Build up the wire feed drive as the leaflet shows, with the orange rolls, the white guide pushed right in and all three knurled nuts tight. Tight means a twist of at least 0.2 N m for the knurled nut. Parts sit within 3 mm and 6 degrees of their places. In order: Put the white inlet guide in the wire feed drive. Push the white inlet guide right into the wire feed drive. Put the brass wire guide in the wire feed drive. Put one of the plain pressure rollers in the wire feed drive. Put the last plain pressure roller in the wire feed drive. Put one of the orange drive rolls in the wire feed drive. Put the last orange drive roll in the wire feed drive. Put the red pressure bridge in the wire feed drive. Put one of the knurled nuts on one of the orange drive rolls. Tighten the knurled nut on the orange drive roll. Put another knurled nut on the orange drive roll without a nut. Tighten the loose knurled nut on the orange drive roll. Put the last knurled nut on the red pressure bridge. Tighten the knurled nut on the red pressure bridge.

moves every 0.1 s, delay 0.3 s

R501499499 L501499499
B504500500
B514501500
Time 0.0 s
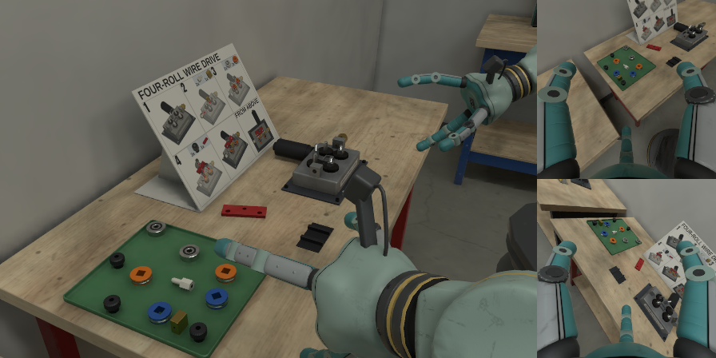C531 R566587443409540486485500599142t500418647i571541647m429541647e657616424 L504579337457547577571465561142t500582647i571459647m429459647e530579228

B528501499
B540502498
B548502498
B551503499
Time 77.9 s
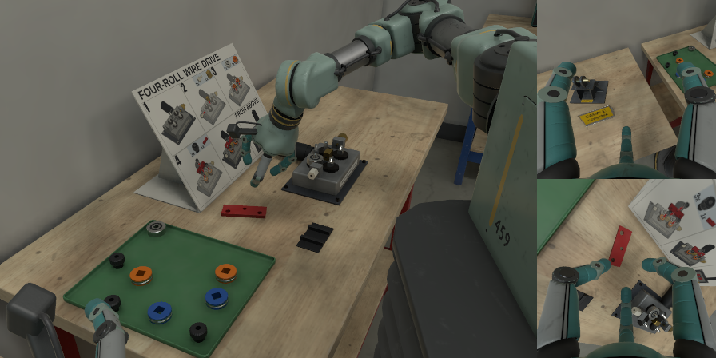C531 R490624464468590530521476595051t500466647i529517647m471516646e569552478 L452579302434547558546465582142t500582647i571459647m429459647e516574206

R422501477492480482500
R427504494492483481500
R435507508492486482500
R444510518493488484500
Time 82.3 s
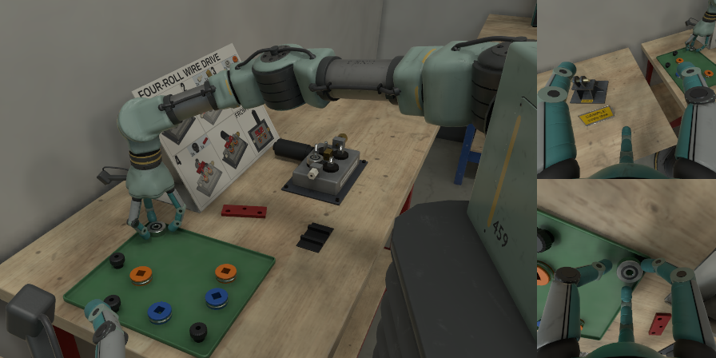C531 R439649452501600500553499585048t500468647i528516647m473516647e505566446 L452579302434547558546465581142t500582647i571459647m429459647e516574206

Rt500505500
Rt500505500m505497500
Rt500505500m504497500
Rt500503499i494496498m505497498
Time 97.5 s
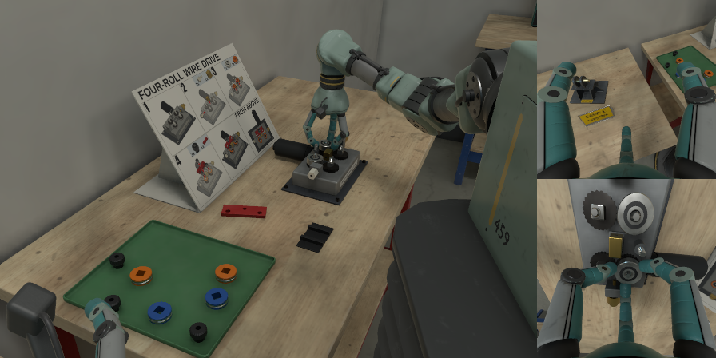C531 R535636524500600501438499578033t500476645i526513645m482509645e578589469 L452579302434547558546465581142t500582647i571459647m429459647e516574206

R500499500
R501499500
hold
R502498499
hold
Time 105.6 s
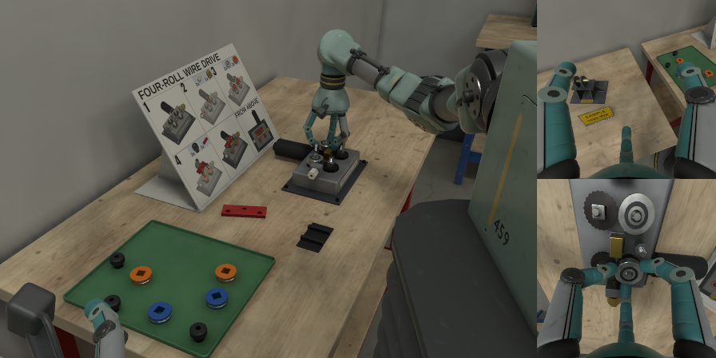C531 R535636524499600500438499578033t500477645i526514645m482509645e579589469 L452579302434547558546465582142t500582647i571459647m429459647e516574206

R502501497
R501500497
R500500498
hold
R500501498
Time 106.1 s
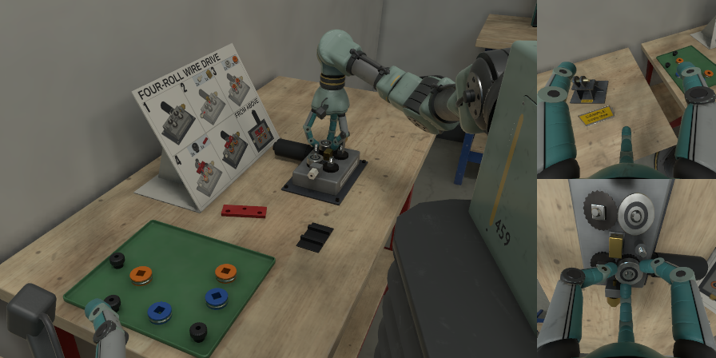C531 R535636524499600501438499578033t500477645i526514645m482509645e578589469 L452579302434547558546465581142t500582647i571459647m429459647e516574206

hold
hold
R500499497
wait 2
R500500499
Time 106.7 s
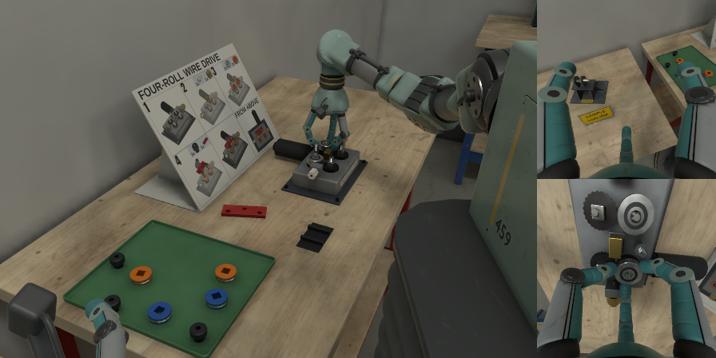C531 R535636524500600501437499578033t500477645i525514645m481509645e578589469 L453579302434547558546465582142t500582647i571459647m429459647e516574206

hold
R500501499
R500502499
R500501498
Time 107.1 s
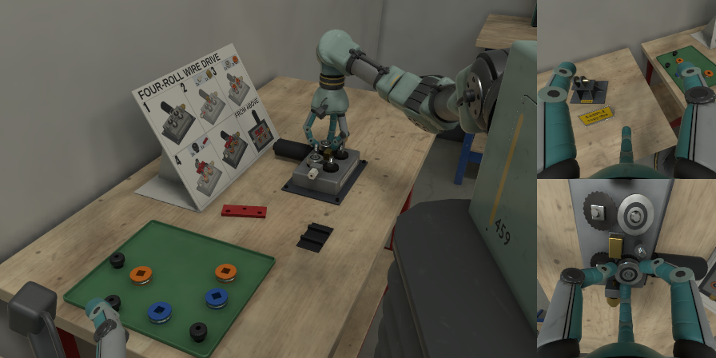C531 R535636524500600500437500578033t500477645i525514645m481509645e578588469 L453579302434547558546465582142t500582647i571459647m429459647e516574206

R499500498
R498500498
R498499498
R500498499
Rt501516493i484484491m508494497
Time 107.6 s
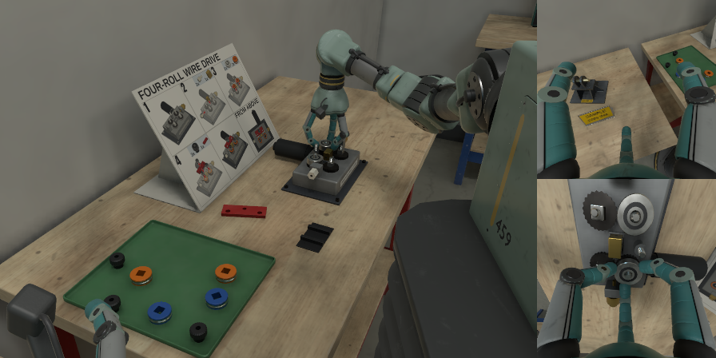C531 R535636524500600501437499578033t500476645i525514645m481508645e578588469 L453579302434547558546465582142t500582647i571459647m429459647e516574206

R501499499
R501500499
hold
R500501499
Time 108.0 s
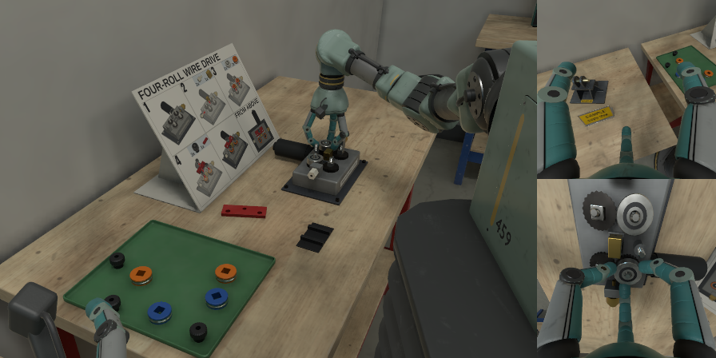C531 R535636524500600500437500578033t500476645i525514645m481508645e578588469 L453579302434547558546465582142t500582647i571459647m429459647e516574206

R499500499
R499499500
hold
R500498500
R500497500
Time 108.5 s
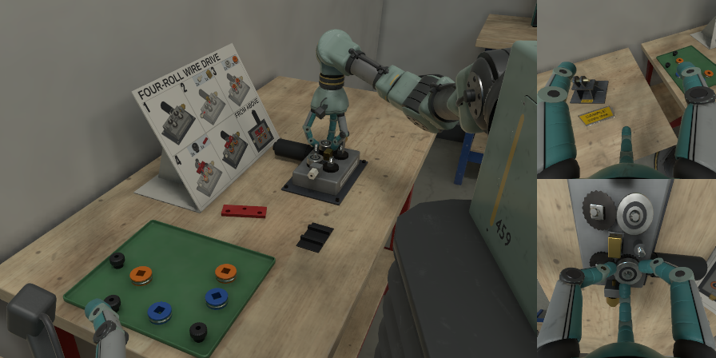C531 R535636524500600500437500578033t500476645i525513645m481508645e578588469 L453579302434547558546465582142t500582647i571459647m429459647e516574206

R500498500
R501499500
R501500499
hold
R501501499
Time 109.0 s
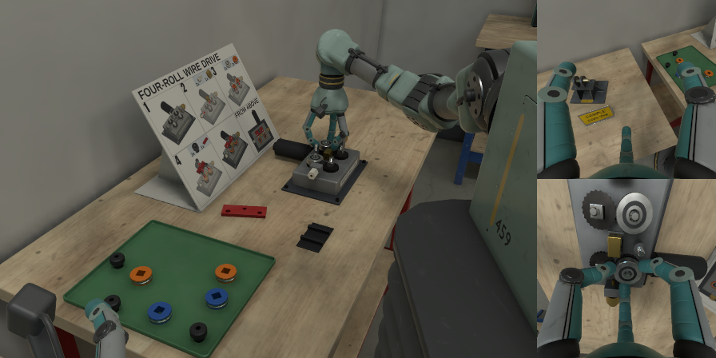C531 R535636524500600500438500578033t500475645i526512645m481507645e578588469 L452579302434547558546465582142t500582647i571459647m429459647e516574206

R500501500
R501499501
R502499500
R503498500
R503497499
R501498499
hold
R500500499
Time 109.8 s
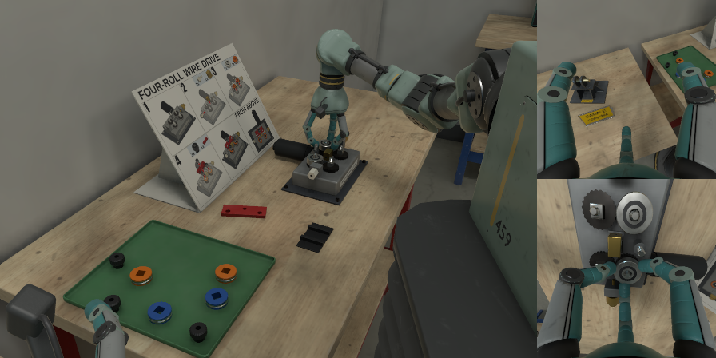C531 R535636524500600500438500578033t500475645i526512645m482507645e578588469 L452579302434547558546465581142t500582647i571459647m429459647e516574206

hold
R501501499
hold
R503500499
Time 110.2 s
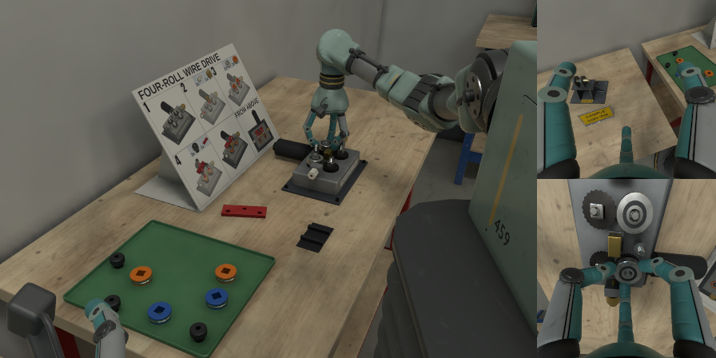C531 R535636524500600500438500578033t500475645i526512645m482508645e578588469 L452579302434547558546465582142t500582647i571459647m429459647e516574206

R502499498
hold
R502498498
hold
hold
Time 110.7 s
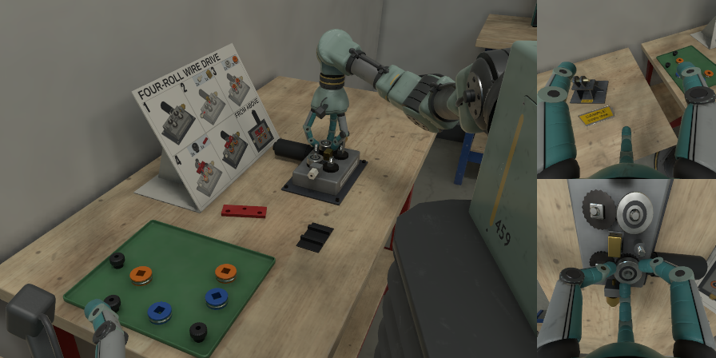C531 R535636524499600500438499578033t500475645i526512645m482508645e578588469 L452579302434547558546465582142t500582647i571459647m429459647e516574206

R503497497t501517492i482484490
R502497497
R502498498
R501499499
R501500500
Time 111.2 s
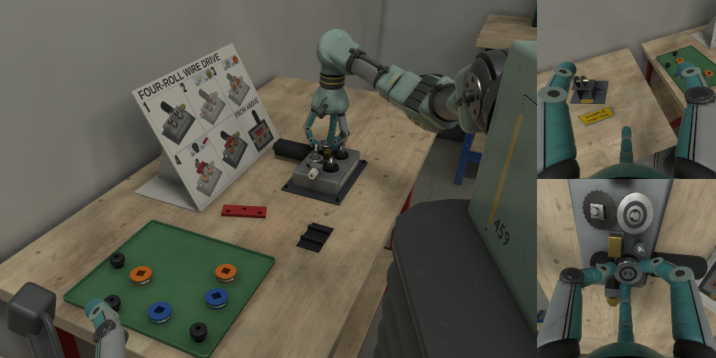C531 R535636524499600500438500578033t500476645i526512646m482508645e579588469 L452579302434547558546465582142t500582647i571459647m429459647e516574206

R501501500
R501502499
hold
hold
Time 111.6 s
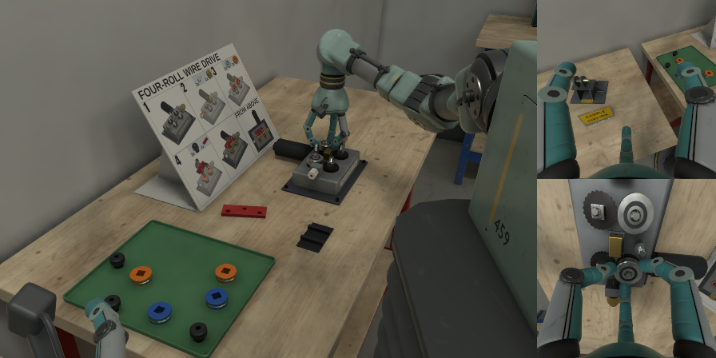C531 R535636524499600500438500578033t500476645i526513646m482508645e579588469 L452579302434547558546465581142t500582647i571459647m429459647e516574206

R502500499
hold
R501499498
R502498498
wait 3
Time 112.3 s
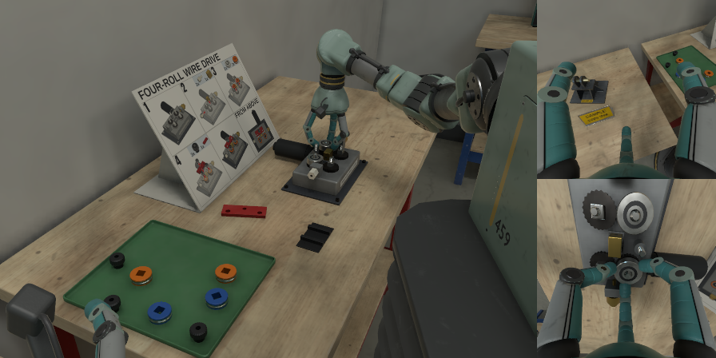C531 R535636524500600500438499578033t500476645i526513646m482508645e578588469 L452579302434547558546465582142t500582647i571459647m429459647e516574206

R501495498
R501493499
R501491499500496500500
R501490499500489500500
R500491499500473500500
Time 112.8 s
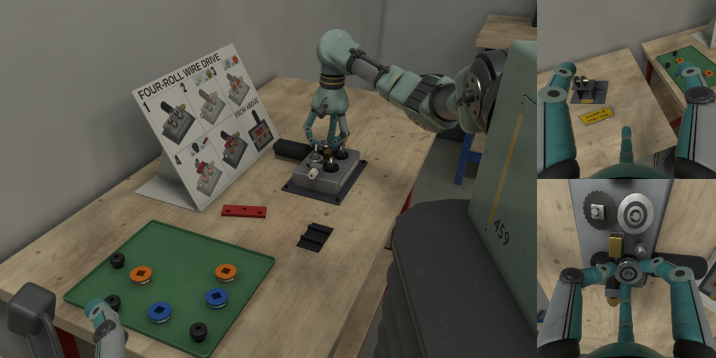C531 R535636524500600500438500578033t500476645i526513646m482508645e579588469 L452579302434547558546465582142t500582647i571459647m429459647e516574206

R499494500500456500500
R499496500500441500500t501516493i482484490
R498497500500431501500e490504499
R498497499500426501500
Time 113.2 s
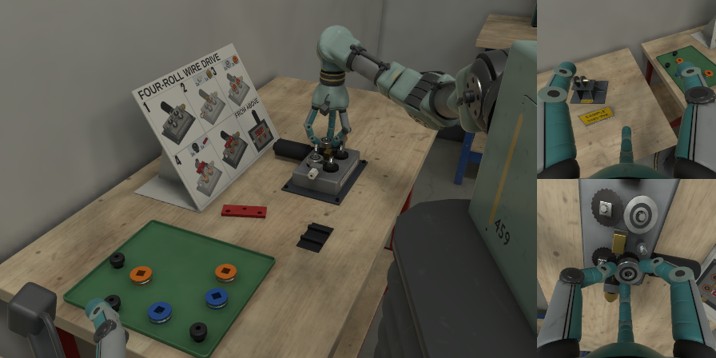C531 R535634524500600500427500568033t500476645i526513646m481508646e579587470 L452579302434547558546465582142t500582647i571459647m429459647e516574206

R498499498500424500500
R497499498500424500500
R497498498501425500500e490504498
R498497497500428500500
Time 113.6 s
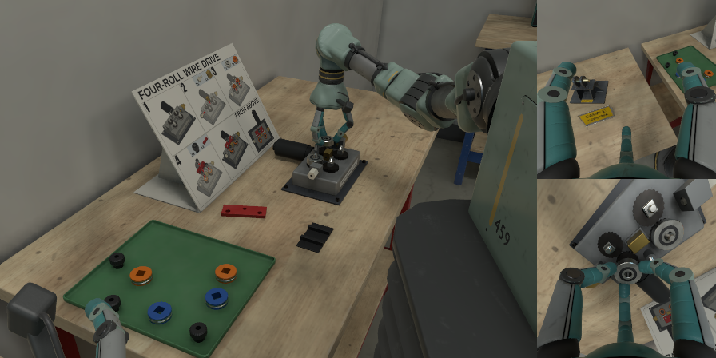C531 R534633524499600499400499505033t500476645i525514645m480507646e577587470 L453579302434547558546465582142t500582647i571459647m429459647e516574206

R499497497501432500500t501516493m509496496
R499498497501442500500
R500499497500454500500
R500499497500471500500
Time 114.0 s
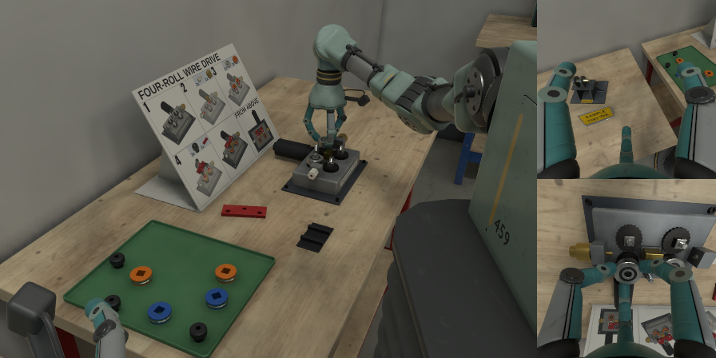C531 R533633524500600499425499434033t500476645i525513645m480507646e574589469 L452579302434547558546465582142t500582647i571459647m429459647e516574206

R500499498500484500500
hold
hold
hold
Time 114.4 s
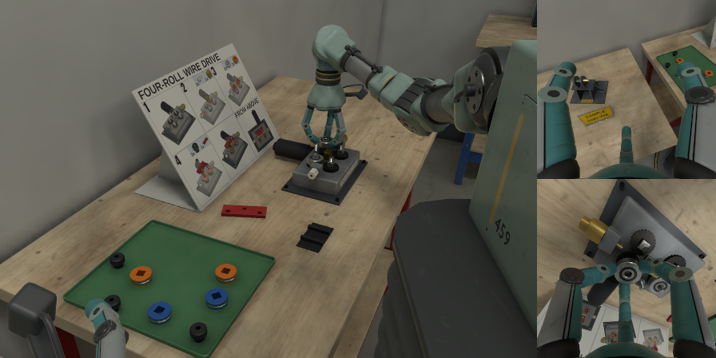C531 R533633524501600499463500407033t500476645i525513645m481507646e574589469 L452579302434547558546465582142t500582647i571459647m429459647e516574206

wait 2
R501500498t501516493i483483490m510496496
R501502498500500501500
R501505498
R501506499
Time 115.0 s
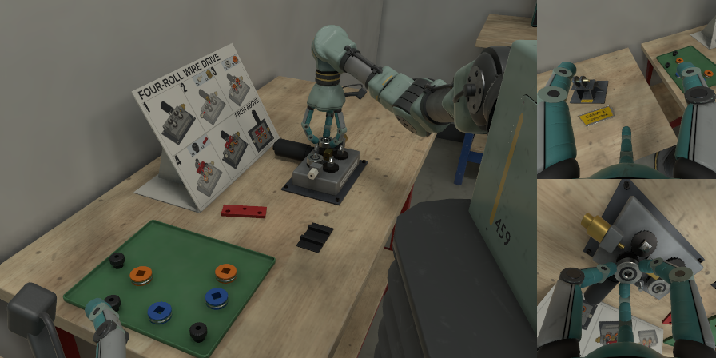C531 R533634524501600499467500406033t500476645i526513645m481508646e573590469 L453579302434547558546465582142t500582647i571459647m429459647e516574206

R501506499500500501500
R501506499
R501505498500500501500
R501505498e496507496
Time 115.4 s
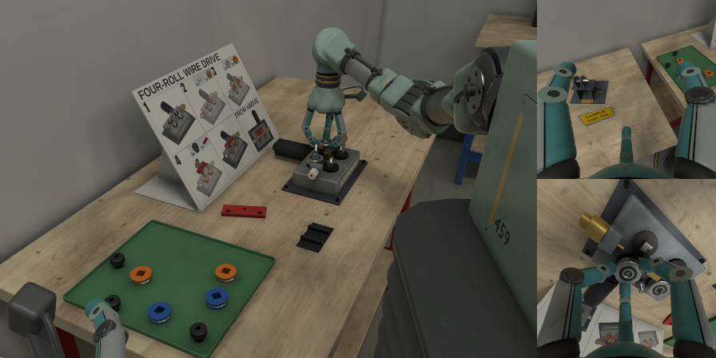C531 R533635524500600499467499406033t500476645i526512645m482508646e574591468 L452579302434547558546465582142t500582647i571459647m429459647e516574206

R501503498500500501500
hold
hold
hold
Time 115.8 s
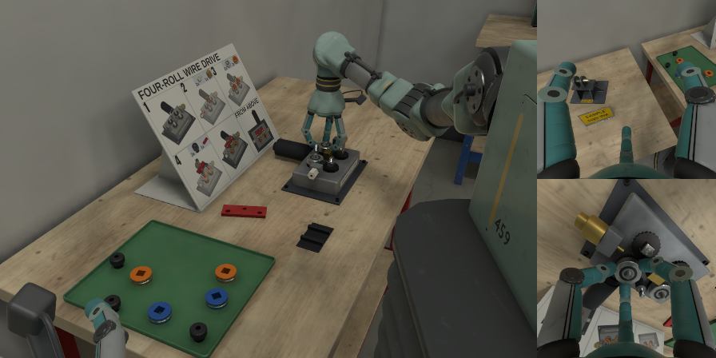C531 R533637524499600499467499406033t500476645i526512645m482508646e573592467 L452579302434547558546465582142t500582647i571459647m429459647e516574206

R502501498t501512495i486489493m506497497
Rt500504498i495496498m502499499
R504501498t500499500i501500500m499500500
R505500497t500498500i502501500m498501500
Rt500498500i502501500
R505497497m499501500
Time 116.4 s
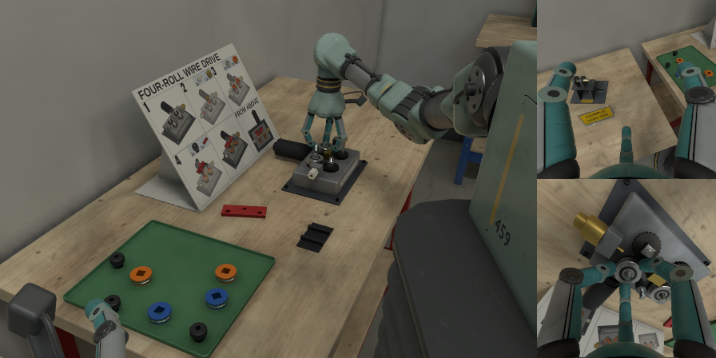C531 R533638523498600499467499406034t500475645i527513645m481508646e573593467 L452579302434547558546465582142t500582647i571459647m429459647e516574206

R504490498m500501500
R502480497t500497500i505502501m497503500
R498468491504498502500t500495500i506504501m492508500
R492460481509496503500t500494501i503504501m491509500e526491503
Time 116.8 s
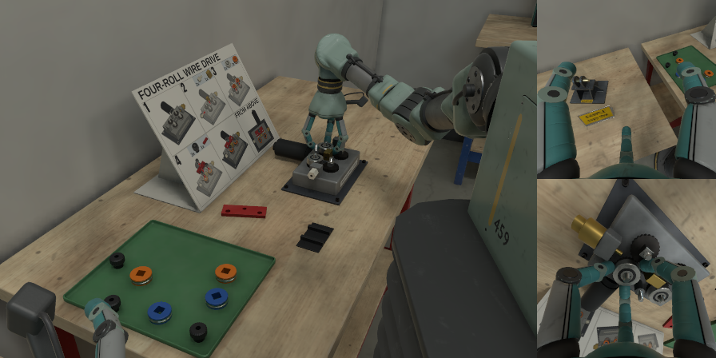C531 R533638523498600499467499406039t500472645i528514645m478509646e574593467 L452579302434547558546465582142t500582647i571459647m429459647e516574206

R486465468515492505500t500497501i499502500m494506500e534505495
R481474456520488506500i497500500m498502500e534518486
R477485447524485507500e527534477
R472491439529480508500e519547466
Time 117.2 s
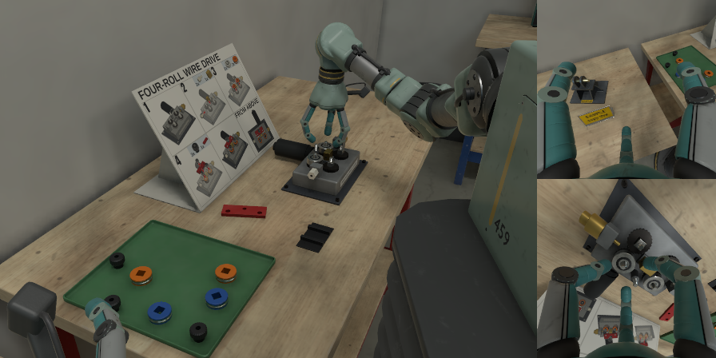C531 R532630521497600504468503405053t500467646i532517646m471517646e577592467 L452579302434547558546465581142t500582647i571459647m429459647e516574206

R468496432533475509500e512558455
R465498425534469509500e507559449
R462497421532466507500e505553451
R461496419523464502500e497531470
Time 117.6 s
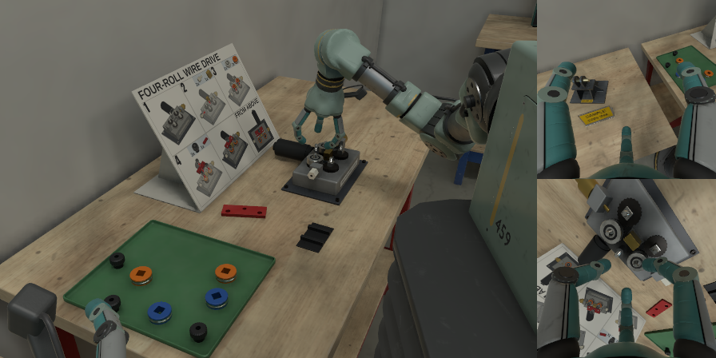C531 R525625506488595529483527405052t500466646i530517646m470517646e587599462 L453579302434547558546465582142t500582647i571459647m429459647e516574206

R459496419511463495500e486506497
R458497420501462488500e474483522
R458498422496461484500e462466537
R458498423492461481500e450454545
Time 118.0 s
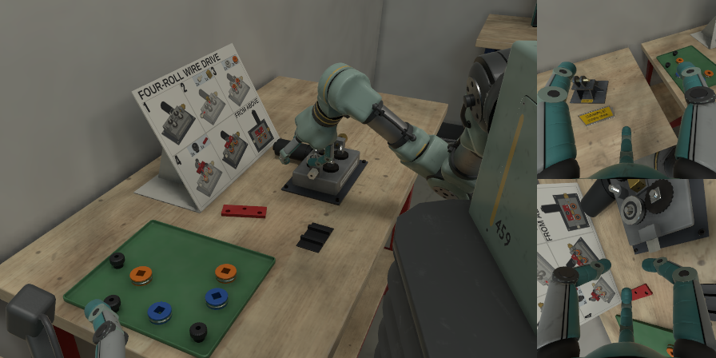C531 R512624484469581549513555417052t500466646i529517646m470517646e589615448 L452579302434547558546465582142t500582647i571459647m429459647e516574206

R459498423490461478500e437449543
R461499424489461476500e426453532
R463500426489462476500e419463516
R463505428490463476500e417475500
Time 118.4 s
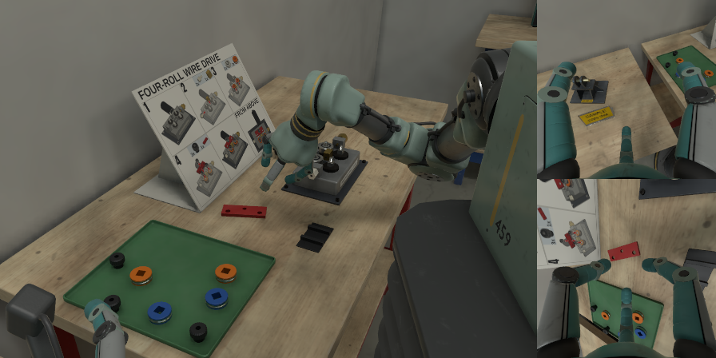C531 R498624459465588533552548429052t500466646i529517646m470517646e580609456 L452579302434547558546465582142t500582647i571459647m429459647e516574206

R462510428490466478500e417481489
R465520436491471479500e426492479
R471530447492477481500e440503473
R480534464494484485500e460510475
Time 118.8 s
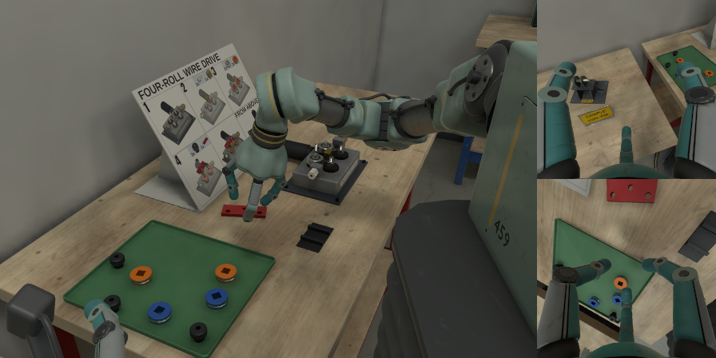C531 R486626436479597512585524453052t500466646i529517646m470517646e557597463 L452579302434547558546465582142t500582647i571459647m429459647e516574206

R489533480496490490500e479514480
R496524491
hold
hold
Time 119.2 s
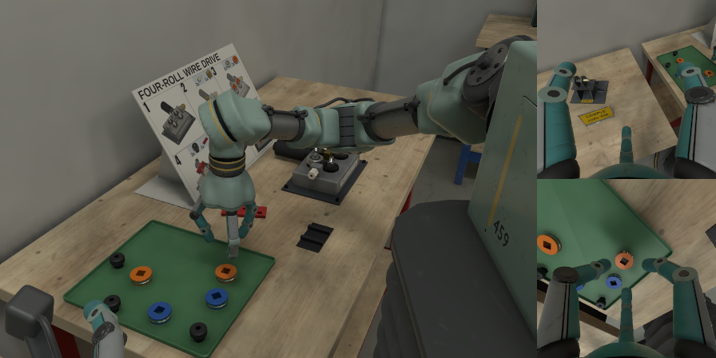C531 R478635420497600501597503474052t500466646i529517646m470517646e537596457 L452579302434547558546465582142t500582647i571459647m429459647e516574206

hold
hold
hold
hold
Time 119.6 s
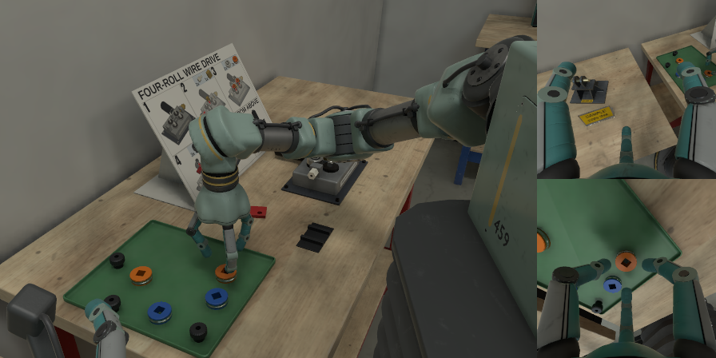C531 R477640418500600500597500477052t500466646i529517646m470517646e535598454 L453579302434547558546465581142t500582647i571459647m429459647e516574206

hold
R501503501500499500500
R501507501500498500500
R500513502500497500500
R500516502500497500500
R500518501
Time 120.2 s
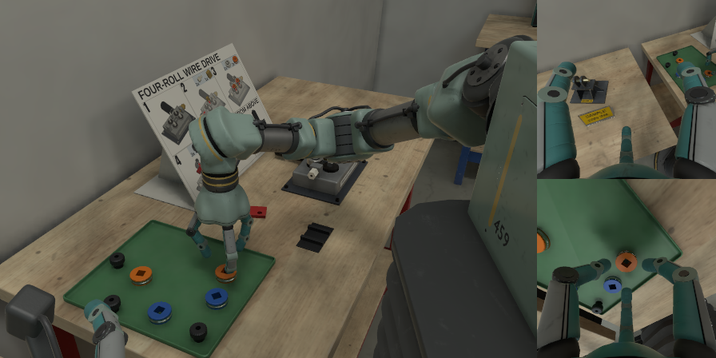C531 R477640419500600500597500478052t500466646i529517646m470517646e535599454 L452579302434547558546465581142t500582647i571459647m429459647e516574206

R501517501
R501514500
R501511500
R501507500
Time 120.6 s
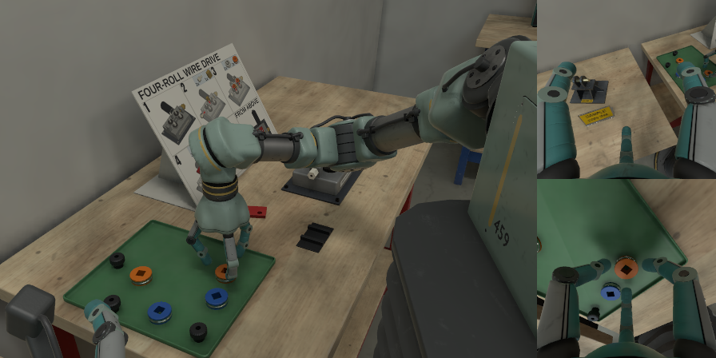C531 R477645419501600500598499480052t500466646i529517646m470517646e537602452 L452579302434547558546465581142t500582647i571459647m429459647e516574206

R501505500t500504500i497499500m503498500
Rt500512500i490495500m509494500
Rt500511500m509494500
Rt500501500i499499500m501499500
